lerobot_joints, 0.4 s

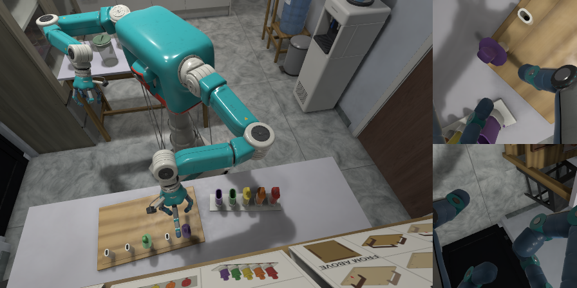R joints 77 51 -66 135 65 -85 97, 381 -109 993, 39 18 -90, 92 1 39, 57, tips 0 -50 123, 19 0 91, 0 20 123, -19 0 91. L joints 3 85 1 117 -111 94 -5, 358 544 961, 13 27 -95, 86 -51 -2, 38, tips 0 26 123, 96 0 108, 0 -26 123, -96 0 108. Torso joints 453. Base. Camera 433 825 1732, -38 -43 -82, -75 66 0
{"right_j1.pos": 77.0, "right_j2.pos": 50.9, "right_j3.pos": -66.5, "right_j4.pos": 134.8, "right_j5.pos": 65.4, "right_j6.pos": -85.2, "right_j7.pos": 96.6, "right_grip.pos": 45, "right_thumb_x.pos": 0.0, "right_thumb_y.pos": -50.1, "right_thumb_z.pos": 123.0, "right_index_x.pos": 19.4, "right_index_y.pos": 0.0, "right_index_z.pos": 91.3, "right_middle_x.pos": 0.0, "right_middle_y.pos": 20.0, "right_middle_z.pos": 123.4, "right_ring_x.pos": -19.4, "right_ring_y.pos": 0.0, "right_ring_z.pos": 91.3, "left_j1.pos": 2.8, "left_j2.pos": 85.2, "left_j3.pos": 0.8, "left_j4.pos": 116.6, "left_j5.pos": -110.8, "left_j6.pos": 94.2, "left_j7.pos": -5.1, "left_grip.pos": 30, "left_thumb_x.pos": 0.0, "left_thumb_y.pos": 26.0, "left_thumb_z.pos": 123.1, "left_index_x.pos": 96.4, "left_index_y.pos": 0.0, "left_index_z.pos": 108.4, "left_middle_x.pos": 0.0, "left_middle_y.pos": -25.6, "left_middle_z.pos": 123.2, "left_ring_x.pos": -96.4, "left_ring_y.pos": 0.0, "left_ring_z.pos": 108.5, "t1.pos": 452.6, "forward.pos": 0.0, "left.pos": 0.0, "turn_left.pos": 0.0}

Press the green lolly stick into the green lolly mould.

{"right_j1.pos": 77.0, "right_j2.pos": 50.9, "right_j3.pos": -66.5, "right_j4.pos": 134.7, "right_j5.pos": 65.5, "right_j6.pos": -85.2, "right_j7.pos": 96.5, "right_grip.pos": 45, "right_thumb_x.pos": 0.0, "right_thumb_y.pos": -49.9, "right_thumb_z.pos": 123.0, "right_index_x.pos": 19.5, "right_index_y.pos": 0.0, "right_index_z.pos": 91.3, "right_middle_x.pos": 0.0, "right_middle_y.pos": 20.0, "right_middle_z.pos": 123.3, "right_ring_x.pos": -19.5, "right_ring_y.pos": 0.0, "right_ring_z.pos": 91.3, "left_j1.pos": 31.1, "left_j2.pos": 73.1, "left_j3.pos": -19.9, "left_j4.pos": 103.4, "left_j5.pos": -117.7, "left_j6.pos": 101.4, "left_j7.pos": -3.7, "left_grip.pos": 30, "left_thumb_x.pos": 0.0, "left_thumb_y.pos": 25.4, "left_thumb_z.pos": 122.4, "left_index_x.pos": 95.5, "left_index_y.pos": 0.0, "left_index_z.pos": 108.7, "left_middle_x.pos": 0.0, "left_middle_y.pos": -25.9, "left_middle_z.pos": 123.3, "left_ring_x.pos": -95.7, "left_ring_y.pos": 0.0, "left_ring_z.pos": 109.5, "t1.pos": 452.5, "forward.pos": 0.0, "left.pos": 0.1, "turn_left.pos": 0.0}
